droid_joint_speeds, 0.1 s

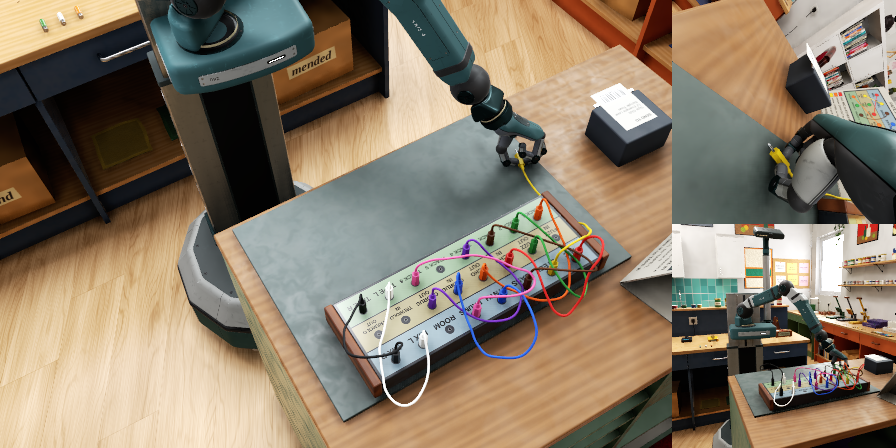R joints -49 58 88 -7 -29, 493 499 7, 30 -10 -95, 31 95 0, 1, tips 18 35 106, 18 57 108, 7 44 63. Torso joints 705. Base. Camera 1245 -135 1147, -56 16 -81, 38 92 -7

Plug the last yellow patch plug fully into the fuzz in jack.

[0.05, 0.01, -0.08, 0.18, 0.53, 1.00, 0.000, 0.000, 0.000, 0.000, 0.009, 0.001, 0.000, 0.000, 0.000, 0.000, 0.000, 0.000, 0.00]
